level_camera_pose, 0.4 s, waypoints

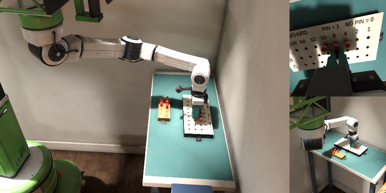R 231 912 990, 0 100 0, -8 0 -100, 11. Base. Camera 1778, -1 63 78, 100 1 0
R558728498500600500492500400011 B500500500

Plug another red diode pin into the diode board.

R558729498500600500492500400026
